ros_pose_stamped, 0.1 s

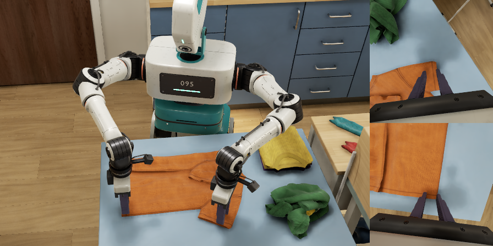R 583 -138 852, 0 0 -100, 97 26 0, 32. L 573 178 851, -1 0 -100, 97 -25 -1, 32. Base. Camera 1490 167 2037, -75 -10 -66, -14 99 2
right_pose: {position: {x: 0.5829, y: -0.1380, z: 0.8522}, orientation: {x: -0.610, y: -0.793, z: 0.001, w: 0.001}}
right_gripper: {position: 0.0320}
left_pose: {position: {x: 0.5732, y: 0.1785, z: 0.8510}, orientation: {x: -0.791, y: -0.612, z: 0.004, w: 0.002}}
left_gripper: {position: 0.0322}
base: {forward: 0.0000, left: 0.0000, turn_left: 0.000}

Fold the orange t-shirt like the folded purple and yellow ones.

right_pose: {position: {x: 0.5867, y: -0.1362, z: 0.8412}, orientation: {x: -0.609, y: -0.793, z: 0.000, w: 0.000}}
left_pose: {position: {x: 0.5788, y: 0.1794, z: 0.8413}, orientation: {x: -0.795, y: -0.606, z: -0.001, w: 0.001}}
